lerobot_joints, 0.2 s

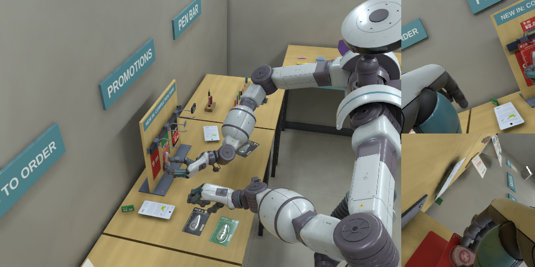R joints 84 21 -111 91 -50 -49 37, 791 134 135, 100 0 6, 0 100 0, 32, tips 21 30 153, 34 82 154, 9 83 154. L joints 61 87 -82 132 -18 -45 113, 576 374 169, 54 -12 -83, -84 -15 -52, 43, tips 21 -14 153, 21 -101 155, 9 -54 93. Torso joints 545. Base. Camera 247 1332 1183, 26 -79 -56, -96 -29 -4
{"right_j1.pos": 84.0, "right_j2.pos": 21.4, "right_j3.pos": -111.4, "right_j4.pos": 91.4, "right_j5.pos": -49.6, "right_j6.pos": -49.3, "right_j7.pos": 36.6, "right_grip.pos": 27, "right_thumb_x.pos": 21.5, "right_thumb_y.pos": 30.3, "right_thumb_z.pos": 153.3, "right_index_x.pos": 33.8, "right_index_y.pos": 81.7, "right_index_z.pos": 154.4, "right_middle_x.pos": 9.3, "right_middle_y.pos": 82.8, "right_middle_z.pos": 154.4, "left_j1.pos": 61.1, "left_j2.pos": 87.2, "left_j3.pos": -81.8, "left_j4.pos": 131.7, "left_j5.pos": -17.6, "left_j6.pos": -45.4, "left_j7.pos": 112.8, "left_grip.pos": 36, "left_thumb_x.pos": 21.1, "left_thumb_y.pos": -14.2, "left_thumb_z.pos": 153.4, "left_index_x.pos": 21.5, "left_index_y.pos": -101.4, "left_index_z.pos": 155.0, "left_middle_x.pos": 8.7, "left_middle_y.pos": -54.4, "left_middle_z.pos": 93.0, "t1.pos": 545.1, "forward.pos": 0.0, "left.pos": 0.0, "turn_left.pos": 0.0}

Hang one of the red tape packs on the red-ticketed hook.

{"right_j1.pos": 83.6, "right_j2.pos": 21.2, "right_j3.pos": -111.3, "right_j4.pos": 90.7, "right_j5.pos": -50.5, "right_j6.pos": -49.2, "right_j7.pos": 37.1, "right_grip.pos": 14, "right_thumb_x.pos": 22.0, "right_thumb_y.pos": 37.6, "right_thumb_z.pos": 151.5, "right_index_x.pos": 33.6, "right_index_y.pos": 78.5, "right_index_z.pos": 154.4, "right_middle_x.pos": 8.4, "right_middle_y.pos": 79.8, "right_middle_z.pos": 153.6, "left_j1.pos": 61.1, "left_j2.pos": 87.2, "left_j3.pos": -81.8, "left_j4.pos": 131.7, "left_j5.pos": -17.7, "left_j6.pos": -45.4, "left_j7.pos": 112.9, "left_grip.pos": 37, "left_thumb_x.pos": 21.2, "left_thumb_y.pos": -13.9, "left_thumb_z.pos": 153.4, "left_index_x.pos": 21.5, "left_index_y.pos": -101.6, "left_index_z.pos": 155.0, "left_middle_x.pos": 8.0, "left_middle_y.pos": -54.4, "left_middle_z.pos": 92.6, "t1.pos": 545.1, "forward.pos": 0.0, "left.pos": 0.0, "turn_left.pos": 0.0}
